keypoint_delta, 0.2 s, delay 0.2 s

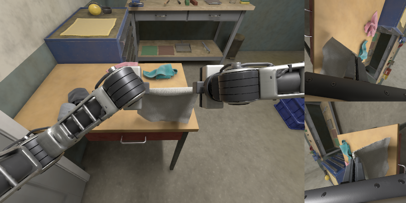R 158 317 340, -1 69 72, 2 72 -69, 3. L -54 318 335, -2 70 72, -1 -72 70, 4. Base. Head 0 49. Camera 1349, 0 75 66, 100 0 0

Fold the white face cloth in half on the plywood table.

R500520539500522481500513485 L498520540501521480501512483 B500500500 E499501
